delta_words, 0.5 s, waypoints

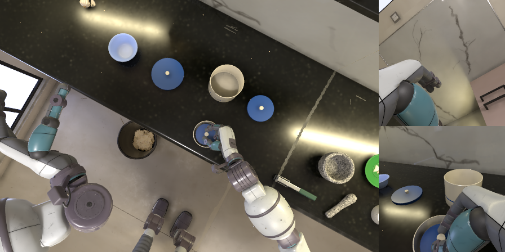R 71 1070 31, -55 82 16, 27 0 96, 6, tips 24 39 153, 24 74 155, 9 55 79. L -315 496 92, -4 6 100, 99 -10 5, 119, tips 21 13 152, 30 -130 154, 6 -130 154. Camera 1158, 0 100 6, 100 0 0

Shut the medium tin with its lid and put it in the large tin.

R right 15 up 28 away 6 tipaway 1 cw 1 tipleft 1 open 13t499491500i499511499m500499509 L right 0
